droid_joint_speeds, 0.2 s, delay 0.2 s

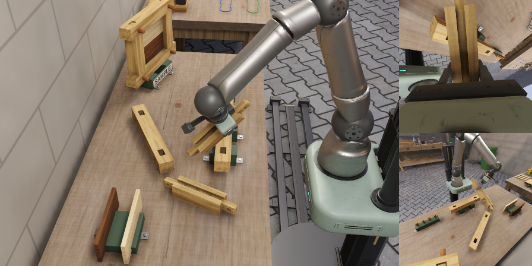R joints 5 17 31 114 -37 82 5, 413 26 208, -15 -60 -79, 64 -67 38, 50. Torso joints 413. Base. Camera 394 1011 1006, 7 -76 -65, -100 -9 0

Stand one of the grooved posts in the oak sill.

[0.15, -0.10, -0.10, 0.12, -0.42, 0.12, -0.72, 0.64, 0.000, 0.000, 0.000, 0.00]
